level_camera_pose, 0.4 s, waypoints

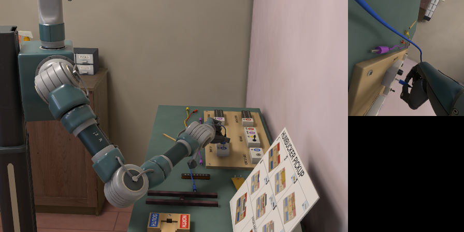R 197 638 1553, 85 31 43, -46 1 89, 0, tips 18 35 106, 19 54 109, 6 45 63, -10 43 56, -22 42 51. Base. Camera 713, 1 34 94, 100 -2 0
R549660638585531543454501589000t500500500i500500500m500500500r500500500l500500500 B500500500

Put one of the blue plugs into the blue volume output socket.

Rt501512493i503487492m500499500r500500499
